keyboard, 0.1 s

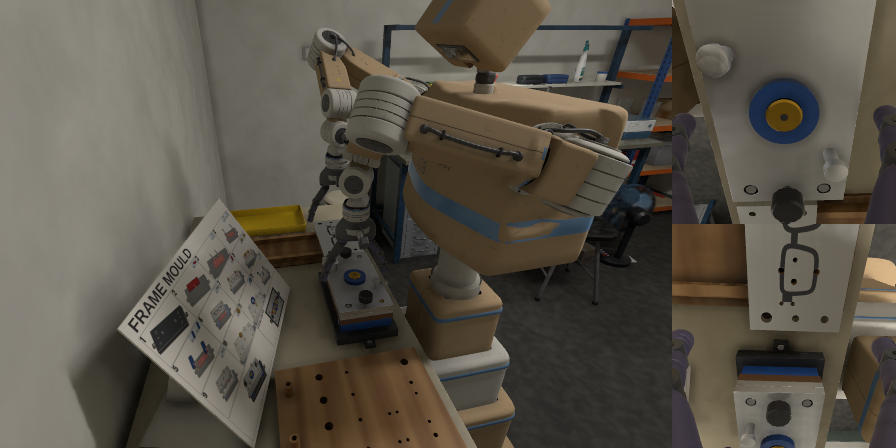R 1 459 917, 0 100 0, 98 0 21, 126, tips 0 -75 146, 0 74 146. L 44 504 707, 1 100 0, -98 1 -21, 126, tips 0 75 146, 0 -74 146. Base. Camera 605, 0 47 88, 100 0 0

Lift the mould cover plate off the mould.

L> f6 x16 thumb 0 -1 0 index 0 2 0
